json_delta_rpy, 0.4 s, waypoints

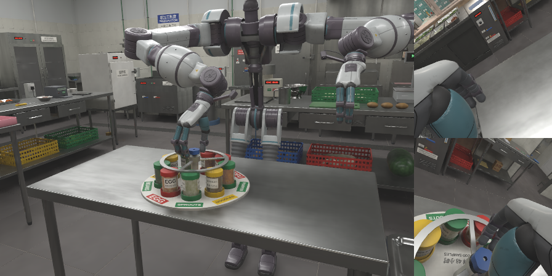R 726 -22 131, 0 -1 -100, 89 -46 1, 52, tips 21 21 152, 30 93 154, 6 93 154. L 578 440 248, 0 0 -100, -100 0 0, 75, tips 21 -11 153, 30 -105 155, 6 -106 155. Base. Camera 1666 423 445, -89 -37 -25, -38 92 -3

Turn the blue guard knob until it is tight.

{"right": {"position": {"x": -0.5, "y": -0.4, "z": 1.2}, "rotation": {"roll": 0.4, "pitch": -0.1, "yaw": 46.6}, "thumb": {"thumb_x": 0.2, "thumb_y": 1.2, "thumb_z": 1.2}, "middle": {"middle_x": 0.0, "middle_y": -0.3, "middle_z": 1.0}}, "left": {"position": {"x": -0.1, "y": -0.3, "z": 0.8}, "rotation": {"roll": 0.1, "pitch": 0.0, "yaw": 0.0}, "thumb": {"thumb_x": 0.1, "thumb_y": 0.3, "thumb_z": 0.0}, "index": {"index_x": 0.0, "index_y": -0.2, "index_z": 0.0}, "middle": {"middle_x": 0.0, "middle_y": -0.2, "middle_z": 0.0}}, "base": {"forward": 0.0, "left": -0.1, "turn_left": 0.0}}
